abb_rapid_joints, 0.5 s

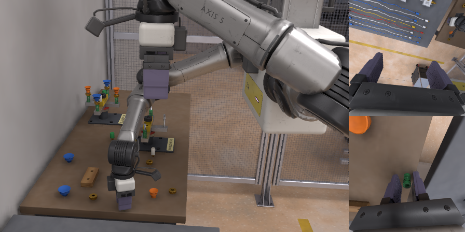R joints 71 -1 -107 74 -105 70 -115, 474 93 876, 0 0 -100, -26 97 0, 28. L joints 153 71 -122 106 116 -113 34, 380 440 1387, 0 0 -100, 0 -100 0, 94. Torso joints 442. Base. Camera 379 1058 1592, -5 -92 -40, -100 4 4
T_ROB_R: MoveAbsJ [71.0,-0.7,-106.7,73.6,-104.7,69.6,-115.1], vmax, fine, tool0;
T_ROB_R: g_MoveTo 27.8;
T_ROB_L: MoveAbsJ [153.2,71.4,-121.8,105.6,115.9,-112.8,34.0], vmax, fine, tool0;
T_ROB_L: g_MoveTo 94.0;
Set_torso [441.7];
Set_base [0.0,0.0,0.0];

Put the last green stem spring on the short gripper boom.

T_ROB_R: MoveAbsJ [71.1,-0.7,-106.7,73.8,-104.8,69.7,-115.0], vmax, fine, tool0;
T_ROB_R: g_MoveTo 0.0;
